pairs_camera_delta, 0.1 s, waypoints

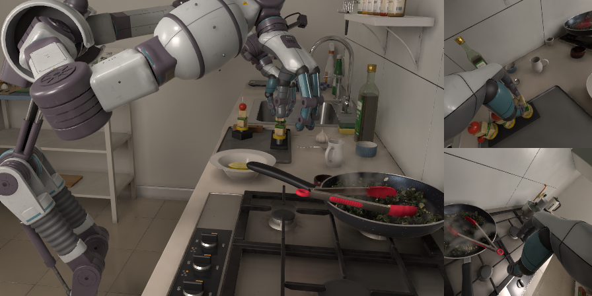R 147 -68 869, -3 95 30, 39 29 -88, 76, tips 21 10 153, 30 106 155, 5 106 155. L 207 -130 1494, -5 99 15, -97 -9 23, 12, tips 22 -36 153, 23 -81 154, 9 -56 79. Base. Camera 480, 0 -95 -32

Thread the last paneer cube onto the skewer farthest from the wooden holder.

R: position x=+0 y=+0 z=+0 rotation rx=-0.1 ry=-0.2 rz=+0.1 thumb thumb_x=+0 thumb_y=+0 thumb_z=+0 index index_x=+0 index_y=+1 index_z=+0 middle middle_x=+0 middle_y=-1 middle_z=+0 | L: position x=+0 y=+12 z=+4 rotation rx=-0.1 ry=-0.1 rz=-0.4 grip=-12 thumb thumb_x=+0 thumb_y=-4 thumb_z=-1 index index_x=+1 index_y=+4 index_z=-1 middle middle_x=+0 middle_y=+1 middle_z=+0 | base forward=+0 left=+0 turn_left=+0.0
